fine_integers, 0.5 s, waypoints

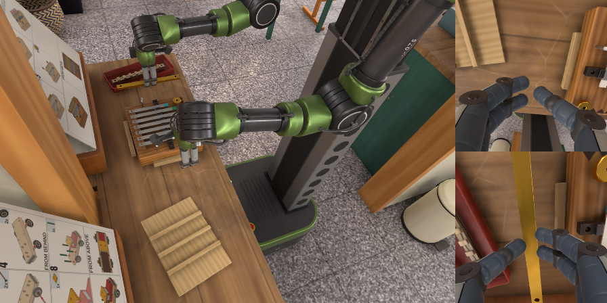R 497 -255 85, 0 0 -100, -2 100 0, 10, tips 0 -14 144, 12 13 146, -12 13 146. L 480 114 129, 0 0 -100, 1 -100 0, 5, tips 0 11 146, 12 -11 147, -12 -10 147. Base. Camera 618 556 808, -30 -51 -81, -92 36 12
49651,-25541,8513,-373,31390,19,1037,0,-1444,14402,1151,1299,14614,-1152,1307,14599,47963,11429,12854,-31403,-119,-16,488,0,1148,14567,1151,-1078,14698,-1152,-1022,14654,0,0,0

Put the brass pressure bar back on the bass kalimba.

50472,-22103,11513,-5904,30860,19,0,0,46,13723,1151,-112,14047,-1152,-8,14058,48073,11433,12929,-31416,-249,143,490,0,1140,14569,1151,-1067,14702,-1151,-1058,14727,-20,-35,-2
